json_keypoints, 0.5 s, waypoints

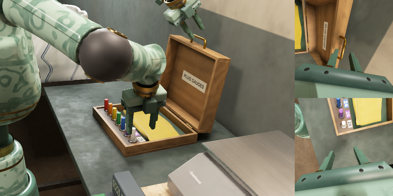R 375 -265 948, 5 20 -98, 100 2 6, 60. L 656 -53 1158, 65 2 -76, 76 1 65, 34. Base. Camera -28 -1107 1426, 41 83 -39, 91 -42 7
{"right": {"points": [368.7, -288.4, 1065.1, 335.2, -265.8, 945.2, 415.2, -264.2, 949.9]}, "left": {"points": [578.1, -55.1, 1249.3, 676.5, -52.1, 1175.6, 635.4, -52.9, 1140.5]}, "base": [0.0, 0.0, 0.000]}

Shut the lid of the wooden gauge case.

{"right": {"points": [368.6, -288.3, 1065.1, 335.2, -265.7, 945.2, 415.2, -264.1, 950.0]}, "left": {"points": [595.0, -54.4, 1228.3, 688.0, -52.2, 1149.9, 657.4, -52.9, 1123.9]}, "base": [0.1, -0.1, 0.000]}
